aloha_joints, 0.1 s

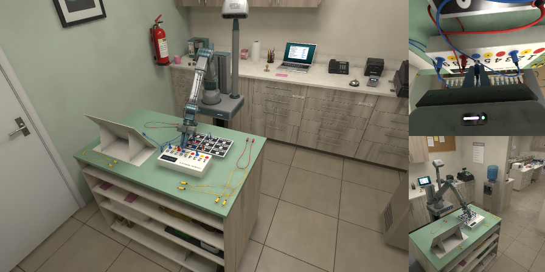R joints -24 36 -14 105 -8 1 21, 688 125 106, 63 3 -78, -5 100 0, 12. Torso joints 570. Base. Camera 1626 830 996, -70 -41 -58, -47 88 -6
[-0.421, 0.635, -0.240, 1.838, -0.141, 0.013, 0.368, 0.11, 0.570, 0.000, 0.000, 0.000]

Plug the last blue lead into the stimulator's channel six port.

[-0.420, 0.635, -0.240, 1.838, -0.142, 0.013, 0.367, 0.00, 0.570, 0.000, 0.000, 0.000]
